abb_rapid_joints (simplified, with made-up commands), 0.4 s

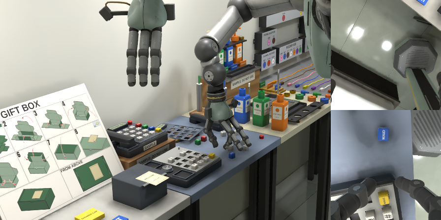R joints 72 46 -103 115 -70 -16 9, 379 -190 69, -8 6 -99, -83 54 10, 23, tips 0 -21 145, 23 95 135, 0 19 147, -23 95 135. L joints -18 138 21 102 -73 43 -145, 480 412 471, 0 0 -100, 0 -100 0, 126, tips 0 76 145, 23 -74 147, 0 -74 147, -23 -74 147. Torso joints 821. Base. Camera 262 1490 743, 16 -94 -31, -99 -16 -3
T_ROB_R: MoveAbsJ [72.4,45.8,-102.9,114.7,-70.0,-16.2,9.2], v10, fine, tool0;
T_ROB_R: g_MoveTo 22.8;
T_ROB_R: Set_thumb [0.0,-21.3,144.9];
T_ROB_R: Set_index [23.0,95.0,135.2];
T_ROB_R: Set_middle [0.0,19.1,146.9];
T_ROB_R: Set_ring [-23.0,95.1,135.2];
T_ROB_L: MoveAbsJ [-17.9,138.2,20.7,101.8,-73.5,42.9,-144.8], v10, fine, tool0;
T_ROB_L: g_MoveTo 126.1;
T_ROB_L: Set_thumb [0.0,75.7,144.9];
T_ROB_L: Set_index [23.0,-74.1,146.5];
T_ROB_L: Set_middle [0.0,-74.1,146.5];
T_ROB_L: Set_ring [-23.0,-74.1,146.5];
Set_torso [820.7];
Set_base [0.0,0.0,0.0];

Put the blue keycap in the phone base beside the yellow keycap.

T_ROB_R: MoveAbsJ [68.1,54.8,-103.8,116.8,-65.0,-17.5,7.6], v200, fine, tool0;
T_ROB_R: g_MoveTo 23.8;
T_ROB_R: Set_thumb [0.0,-21.5,144.8];
T_ROB_R: Set_index [23.0,102.3,129.5];
T_ROB_R: Set_middle [0.0,20.7,146.9];
T_ROB_R: Set_ring [-23.0,102.3,129.4];
T_ROB_L: MoveAbsJ [-18.2,138.3,20.7,101.5,-73.3,43.0,-144.9], v10, fine, tool0;
Set_base [-0.1,0.1,0.0];
